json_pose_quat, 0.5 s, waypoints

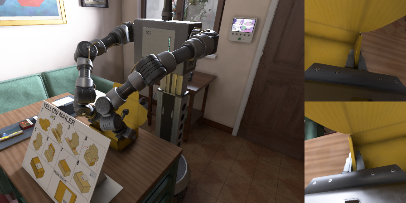R 428 -133 31, -65 0 -76, 1 100 0, 9. L 430 77 32, -65 1 -76, 1 100 0, 9. Base. Camera 997 584 629, -73 -51 -46, -58 81 4
{"right": {"position": [0.428, -0.133, 0.031], "rotation": [0.347, -0.003, -0.938, -0.001], "gripper": 0.009}, "left": {"position": [0.430, 0.077, 0.032], "rotation": [0.349, -0.004, -0.937, -0.003], "gripper": 0.009}, "base": [0.000, 0.000, 0.000]}

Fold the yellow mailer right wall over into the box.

{"right": {"position": [0.432, -0.134, 0.030], "rotation": [0.350, -0.003, -0.937, 0.000], "gripper": 0.006}, "left": {"position": [0.435, 0.076, 0.028], "rotation": [0.347, -0.005, -0.938, -0.003], "gripper": 0.006}, "base": [0.000, 0.000, -0.001]}
